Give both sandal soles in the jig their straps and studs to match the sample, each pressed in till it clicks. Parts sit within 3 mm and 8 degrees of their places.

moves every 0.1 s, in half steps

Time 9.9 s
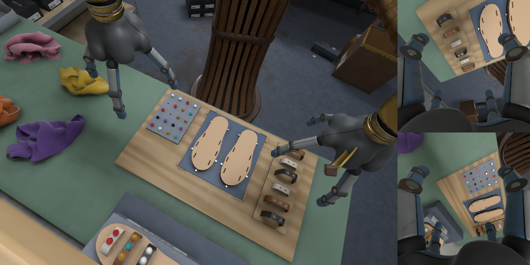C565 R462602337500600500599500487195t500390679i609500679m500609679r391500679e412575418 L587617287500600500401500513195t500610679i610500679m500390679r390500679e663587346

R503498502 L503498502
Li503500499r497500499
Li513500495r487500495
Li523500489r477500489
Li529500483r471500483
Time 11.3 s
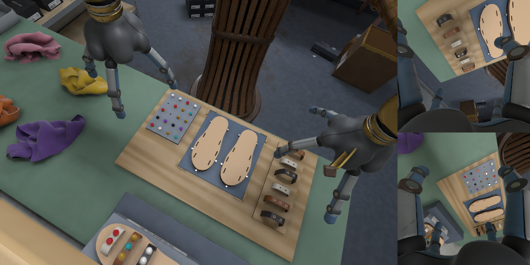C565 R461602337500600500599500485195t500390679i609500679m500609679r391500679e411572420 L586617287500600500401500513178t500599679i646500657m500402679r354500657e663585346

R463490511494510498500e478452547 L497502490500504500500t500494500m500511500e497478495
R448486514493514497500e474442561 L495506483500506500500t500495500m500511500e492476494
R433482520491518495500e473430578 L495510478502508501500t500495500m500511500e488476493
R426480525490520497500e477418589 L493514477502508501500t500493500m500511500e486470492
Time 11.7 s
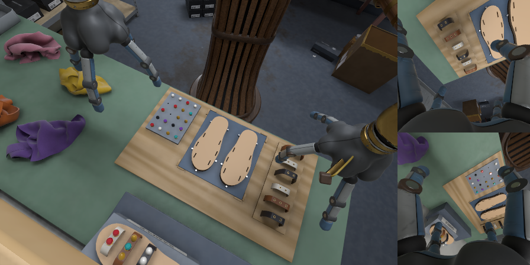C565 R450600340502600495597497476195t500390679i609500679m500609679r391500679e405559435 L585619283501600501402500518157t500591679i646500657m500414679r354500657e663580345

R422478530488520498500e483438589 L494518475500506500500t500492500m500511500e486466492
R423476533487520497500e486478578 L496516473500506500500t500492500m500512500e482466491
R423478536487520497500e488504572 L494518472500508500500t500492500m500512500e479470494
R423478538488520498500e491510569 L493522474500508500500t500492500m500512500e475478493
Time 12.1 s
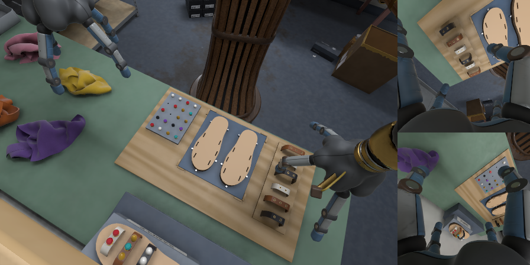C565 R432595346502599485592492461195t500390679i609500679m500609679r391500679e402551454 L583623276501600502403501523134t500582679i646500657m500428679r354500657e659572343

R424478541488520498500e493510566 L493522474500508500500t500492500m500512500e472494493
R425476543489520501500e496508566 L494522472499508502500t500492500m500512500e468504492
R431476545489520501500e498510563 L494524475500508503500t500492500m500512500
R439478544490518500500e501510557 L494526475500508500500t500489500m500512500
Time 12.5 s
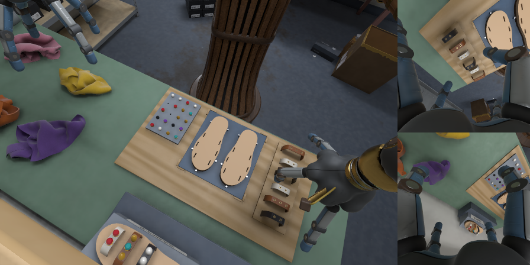C565 R415591355500597476585487449195t500390679i609500679m500609679r391500679e401553471 L581629270501600504404500530109t500571679i646500657m500442679r354500657e654572342

R452482538492514501500e501516537 L494526472500508500500t500488500m500506500
R465486528496510502500e499522520 L493526474500508500500t500488500m500506500
R479492517497506500500 L493528474500506500500t500487500m500504500
R491494508499504502500 L493530474500506500500t500487500
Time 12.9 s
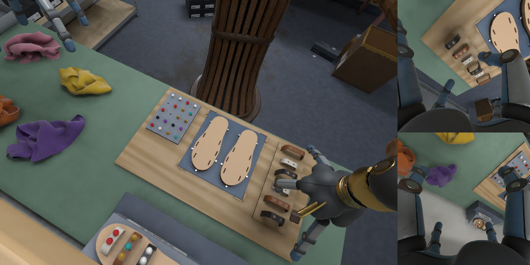C565 R406588361498596472580485443195t500390679i609500679m500609679r391500679e401557479 L579635264502600505406500535086t500556679i646500657m500451679r354500657e645573340

R498496506 L493530474500508500500t500496499i499500501m500507498r501500501
L494528475498508499500t500490496i496500504m500517494r504500504
L494528475498508499500t500496499i499500500m500504499r500500501
L493530474500508500500t500498501i501500499m500495502r499500499
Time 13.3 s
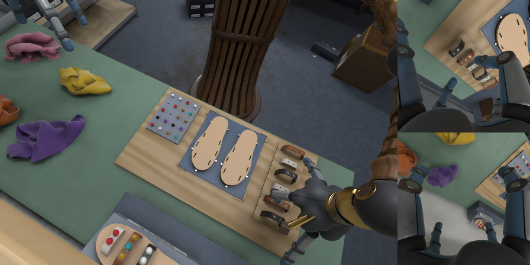C565 R405588362497596472580486442195t500390679i609500679m500609679r391500679e401557479 L577642257502600506409500541062t500545677i643500660m500463676r356500659e635575340

L493528477500508500500
L492526478498506499500r498500498
L494522482497506500500r495500496
L499516489
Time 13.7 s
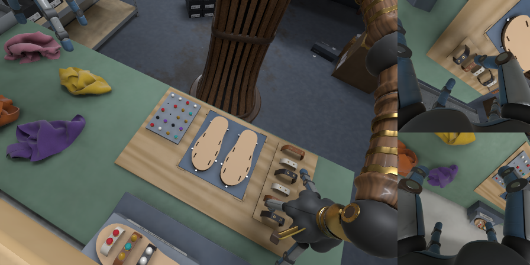C565 R405588362497596472580486442195t500390679i609500679m500609679r391500679e401556479 L575649252503600507411499546074t500547679i647500657m500454679r356500660e623575340

L502508494498502499500r497500497
L501504498
hold
hold
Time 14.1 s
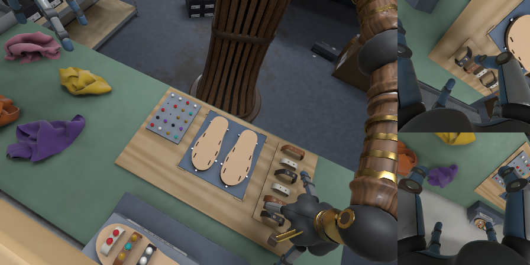C565 R405588362497596472580486442195t500390679i609500679m500609679r391500679e401556479 L575650250503600506411500547074t500547679i646500657m500453679r354500657e618575340

hold
hold
hold
R505496504 L504496508
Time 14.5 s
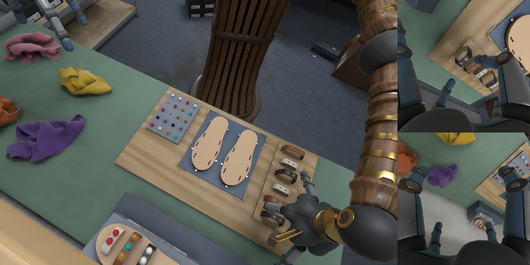C565 R405588362497596472580486442195t500390679i609500679m500609679r391500679e401556479 L575650250504600506411500546074t500547679i646500657m500453679r354500657e619575340

L504496511
R505496504
hold
hold
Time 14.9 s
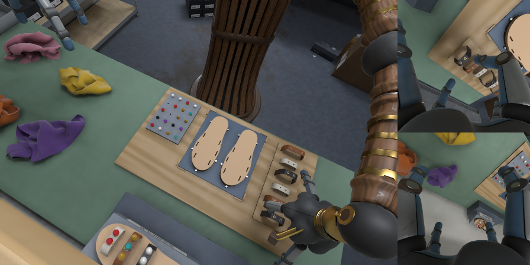C565 R406587362497596472580486442195t500390679i609500679m500609679r391500679e401556479 L575650251504600506411500546074t500547679i646500657m500453679r354500657e621576340

hold
R503502502e499508492 L503502505e483506502
R503516502e499522492 L505516504e483520502
R503532502e501536493 L503534505e483536502
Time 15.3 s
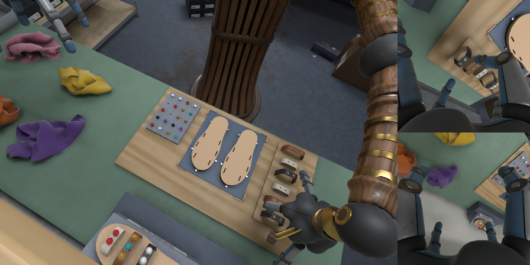C565 R406591362497596472580486442195t500390679i609500679m500609679r391500679e401558479 L575653251503600506411500546074t500547679i646500657m500453679r354500657e621578340

R502540501e499542494 L502542504e483542502
R502534501e501540493 L502536504e483536502
R503522502e499528492 L502522504e483526502
hold
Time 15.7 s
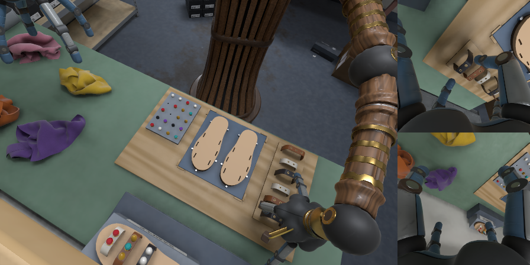C565 R406597362497596472580486442195t500390679i609500679m500609679r391500679e401566479 L575660251504600506411500546074t500547679i646500657m500453679r354500657e621586340

hold
hold
hold
hold
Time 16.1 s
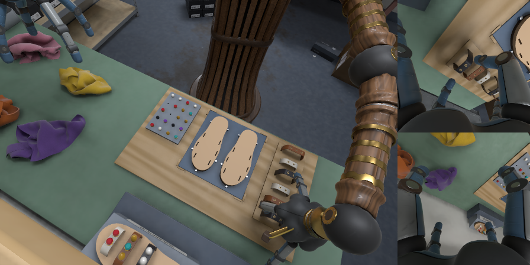C565 R406597362497596472580486442195t500390679i609500679m500609679r391500679e401566479 L575660251503600506411500546074t500547679i646500657m500453679r354500657e621586340

L503510502
L503522502
L502530504
L502530504
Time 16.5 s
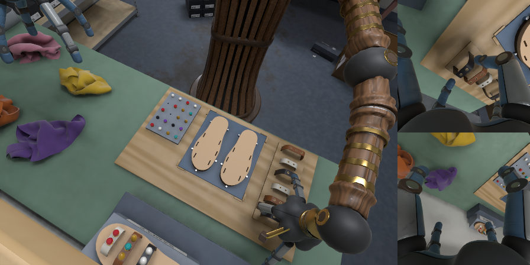C565 R406597362497596472580486442195t500390679i609500679m500609679r391500679e401566479 L575665251503600506411500546074t500547679i646500657m500453679r354500657e619588341

L502524504
L502516504t500497500m500503500
L503510505t500495500m500505500
L503504505t500495500m500505500
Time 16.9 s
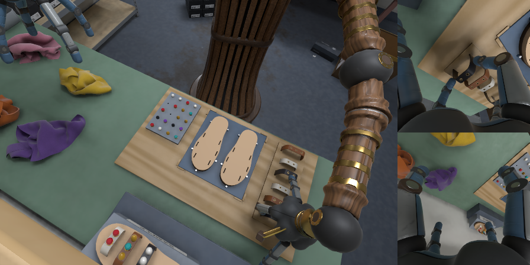C565 R406597362497596472580486442195t500390679i609500679m500609679r391500679e401566479 L575669251503600506411500546067t500543679i646500657m500456679r354500657e618590341

Lt500495500m500505500
Lt500495500m500505500
Lt500499500m500502500
Lt500498499i497500502m500504499r503500503
Li496500504m500504498r506500505
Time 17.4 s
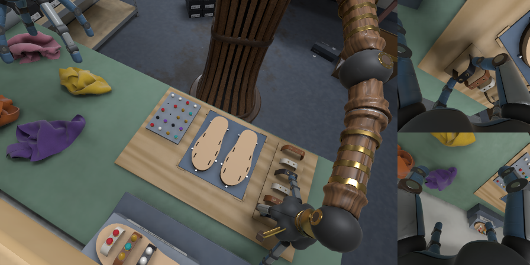C565 R406597362497596472580486442195t500390679i609500679m500609679r391500679e401566479 L575669251503600506411500546062t500541679i646500658m500459680r354500657e618590341

Lt500496499i494500505m500505498r506500505
Lt500495499i494500505m500506498
L502490504t500494498i494500505m500507498r507500505
L503478505i493500505r508500506
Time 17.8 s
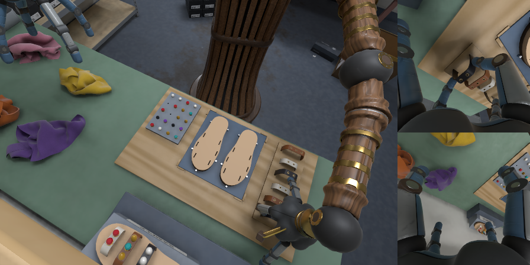C565 R406597362497596472580486442195t500390679i609500679m500609679r391500679e401566479 L575668251503600506411500546061t500540679i639500664m500459679r361500663e617590341

L503462505i493500505m500508498r508500506
L503450505r508500505
L501448508i494500504r506500504
L496456515
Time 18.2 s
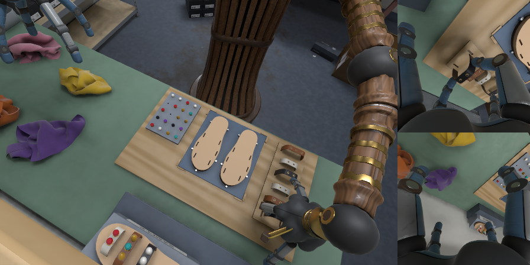C565 R406597362497596472580486442195t500390679i609500679m500609679r391500679e401566479 L575659251504600506411500546061t500540679i632500669m500459679r371500670e621586340

L483474530e518490499
L473490547i497500502r502500501e528504500
L462496564502500501500e532520502
L450498578e527520501
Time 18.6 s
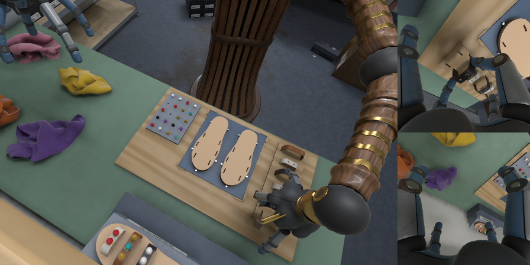C565 R406597362497596472580486442195t500390679i609500679m500609679r391500679e401566479 L568656260503600505411501546061t500540679i628500671m500459679r373500672e630587340

L444498586
L443498587
L443500587
L443500587
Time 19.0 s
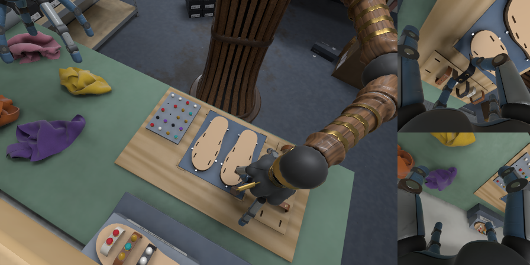C565 R406597362497596472580486442195t500390679i609500679m500609679r391500679e401566479 L556656279503600505411501546061t500540679i627500672m500459679r374500672e635592340

L443498587e488514503
L443500587e483510502
L443500587e476510501
L442500589
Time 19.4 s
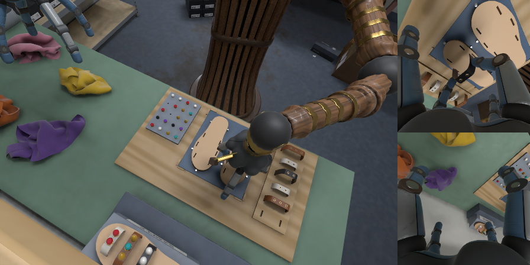C565 R406597362497596472580486442195t500390679i609500679m500609679r391500679e401566479 L543656298503600505411500546061t500540679i627500672m500459679r374500672e634595341

L443498587
L444498586
L448498578e462508503
L455500569e465504503
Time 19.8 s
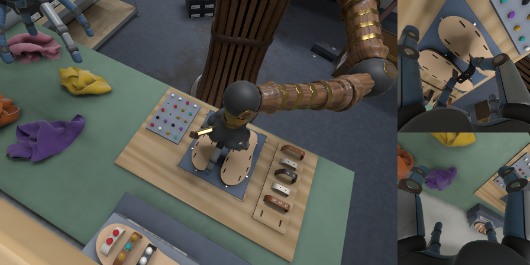C565 R406597362497596472580486442195t500390679i609500679m500609679r391500679e401566479 L530656317503600506411500546061t500540679i627500672m500459679r374500672e628598342

L467500551
L481500533
L491500518
L499504507
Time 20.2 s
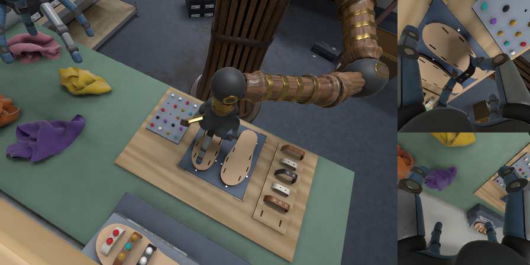C565 R406597362497596472580486442195t500390679i609500679m500609679r391500679e401566479 L524656325503600506411500547061t500540679i627500672m500459679r374500672e624599342

L503504502
L503502500
L502502501
hold
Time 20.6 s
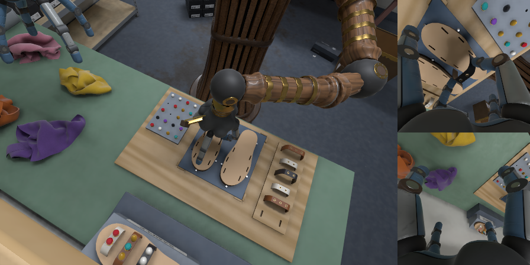C565 R406597362497596472580486442195t500390679i609500679m500609679r391500679e401566479 L524657324503600506411500546061t500540679i627500672m500459679r374500672e624599342

hold
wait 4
L501498498
hold
L503498500
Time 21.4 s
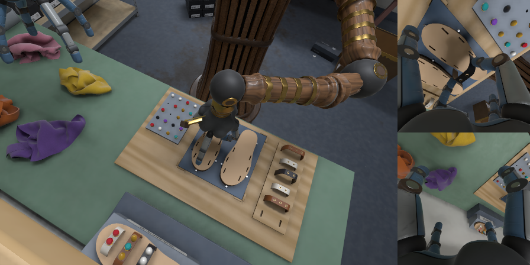C565 R406597362497596472580486442195t500390679i609500679m500609679r391500679e401566479 L524657324503600506411500547061t500540679i627500672m500459679r374500672e624599342

hold
hold
hold
L500502503
L500508503498500499500
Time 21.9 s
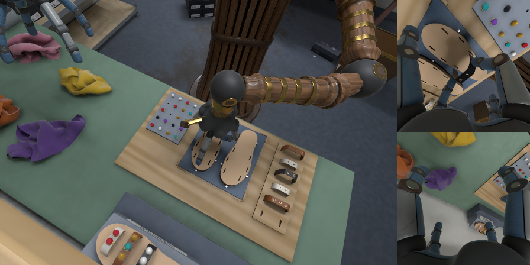C565 R406597362497596472580486442195t500390679i609500679m500609679r391500679e401566479 L524658324503600506411500547061t500540679i627500672m500459679r374500672e624600342

L500510503
L502510504
L502510504
L503508502
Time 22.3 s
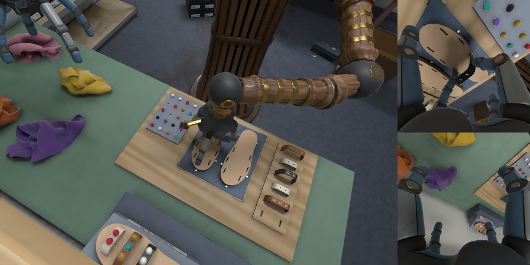C565 R406597362497596472580486442195t500390679i609500679m500609679r391500679e401566479 L524660324504600506411501547061t500540679i627500672m500459679r374500672e623601343

L502506501
L502506501
L503508502
L503508502
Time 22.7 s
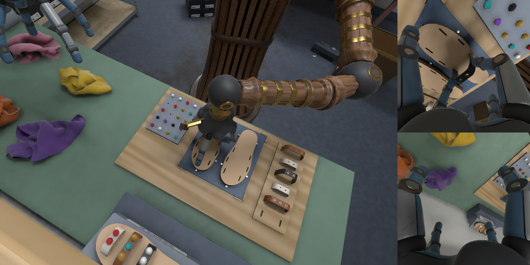C565 R406597362497596472580486442195t500390679i609500679m500609679r391500679e401566479 L524662324504600506411501547061t500540679i627500672m500459679r374500672e623602343

L502508501
L503508500
L503506502
L503506502
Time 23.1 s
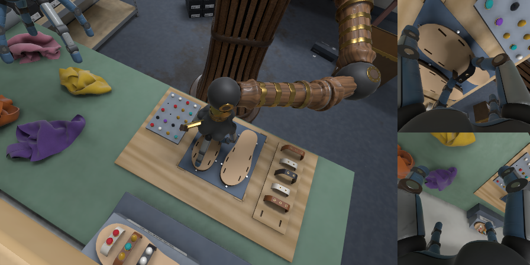C565 R406597362497596472580486442195t500390679i609500679m500609679r391500679e401566479 L524664324504600506412501547061t500540679i627500672m500459679r374500672e623603343

L502508501e496496499
L502506501e496496499
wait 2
L503500500t500497499m500506498
L503498500t500499500m500501500
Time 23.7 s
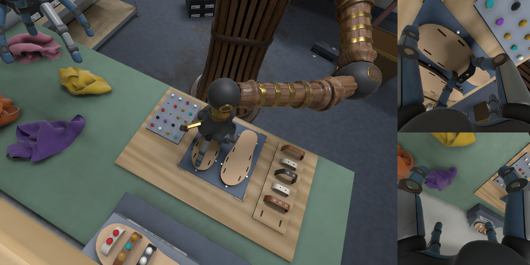C565 R406597362497596472580486442195t500390679i609500679m500609679r391500679e401566479 L524665324504600506412501547061t500540679i627500672m500460679r374500672e623603343

L502496501t500501500m500499500
L502494501t500501500m500498500
L503488502t500502500m500498500
L503480502t500502500m500497500
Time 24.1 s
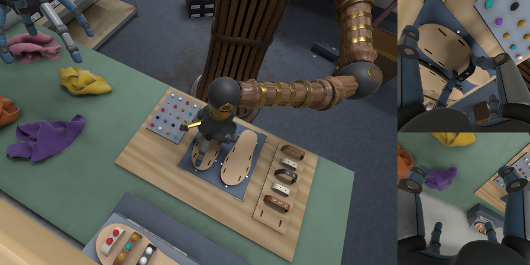C565 R406597362497596472580486442195t500390679i609500679m500609679r391500679e401566479 L524663324504600506411501547065t500542679i627500672m500458679r374500672e623602343

L502466501t500505500i505500497m500494500r494500497
L502454501i512500492m500495500r488500492
L507456501i514500490r486500490
L512466497i511500491m500499500r488500491
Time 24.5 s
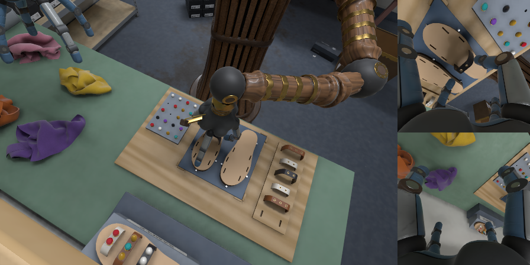C565 R406597362497596472580486442195t500390679i609500679m500609679r391500679e401566479 L525655324504600506412501547075t500547679i639500664m500452679r361500664e623599342

L528482487i508500493r492500493e514486496
L546494478r495500496e535492497
L566498468499500502500i504500497e554502500
L581498462r496500496e566504501
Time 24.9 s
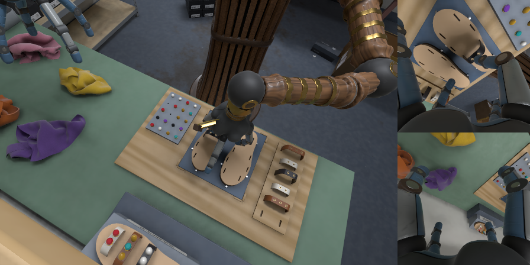C565 R406597362497596472580486442195t500390679i609500679m500609679r391500679e401566479 L536653318503600505412500547075t500547679i646500658m500452679r356500659e632597342

L586498459499500502500r498500498e569502504
L588498457r498500498e566504507
L589498456497500500500e565502508
L589498456e564500510
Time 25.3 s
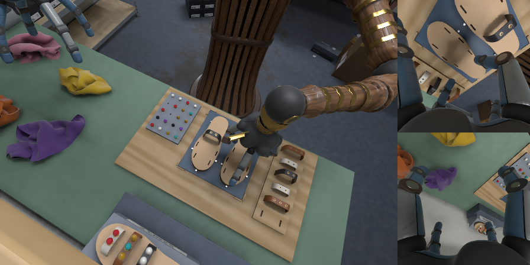C565 R406597362497596472580486442195t500390679i609500679m500609679r391500679e401566479 L555653308502600503412500547075t500547679i646500658m500452679r356500660e649598343

L589498456497500500500e562496512
L588498457r497500497e558498513
L588498457499500502500e557498515
L588500457499500502500e556496517
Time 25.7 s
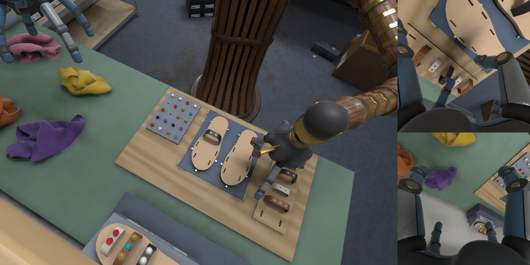C565 R406597362497596472580486442195t500390679i609500679m500609679r391500679e401566479 L572653299501600502412500547075t500547679i646500658m500452679r356500660e663598346

L588498457497500500500
L584498459497500500500
L570502467
L554508474497498500500
